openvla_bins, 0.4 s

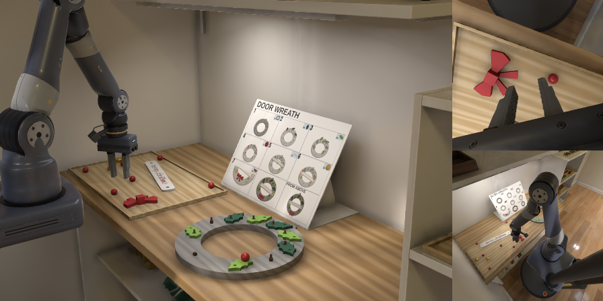R -318 69 1692, 3 95 30, -94 -7 33, 33. Base. Camera 1460, -3 -95 -30

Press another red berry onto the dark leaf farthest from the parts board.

106 135 158 128 128 128 76 128 128 128
